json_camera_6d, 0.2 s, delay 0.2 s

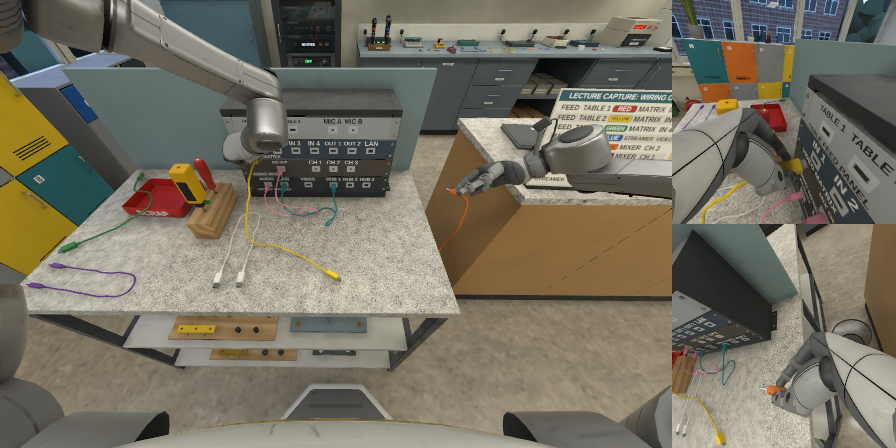R 326 -89 593, -85 51 12, 1 -21 98, 2, tips 16 35 134, 19 58 136, 7 48 68, -11 47 60. L -241 -191 645, 0 7 100, 100 0 0, 8, tips 15 -31 135, 18 -61 136, 7 -48 68, -11 -47 60. Base. Head 0 48. Camera 1410, 0 -67 -74
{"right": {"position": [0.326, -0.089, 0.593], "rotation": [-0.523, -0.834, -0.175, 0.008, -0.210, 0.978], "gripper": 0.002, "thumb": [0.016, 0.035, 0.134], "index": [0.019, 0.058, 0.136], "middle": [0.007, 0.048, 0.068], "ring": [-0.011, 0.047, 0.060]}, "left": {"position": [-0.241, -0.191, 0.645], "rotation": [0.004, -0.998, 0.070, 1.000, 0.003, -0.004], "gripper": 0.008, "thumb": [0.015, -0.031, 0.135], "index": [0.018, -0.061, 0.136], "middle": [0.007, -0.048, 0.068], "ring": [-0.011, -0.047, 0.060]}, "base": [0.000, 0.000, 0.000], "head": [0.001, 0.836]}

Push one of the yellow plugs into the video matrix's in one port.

{"right": {"position": [0.326, -0.089, 0.593], "rotation": [-0.524, -0.834, -0.174, 0.009, -0.210, 0.978], "gripper": 0.000, "thumb": [0.024, 0.051, 0.130], "index": [0.021, 0.041, 0.130], "middle": [0.007, 0.048, 0.068], "ring": [-0.011, 0.047, 0.060]}, "left": {"position": [-0.241, -0.191, 0.645], "rotation": [0.004, -0.998, 0.070, 1.000, 0.003, -0.004], "gripper": 0.000, "thumb": [0.022, -0.047, 0.131], "index": [0.020, -0.045, 0.129], "middle": [0.007, -0.048, 0.068], "ring": [-0.011, -0.047, 0.060]}, "base": [0.000, 0.000, 0.000], "head": [0.001, 0.833]}
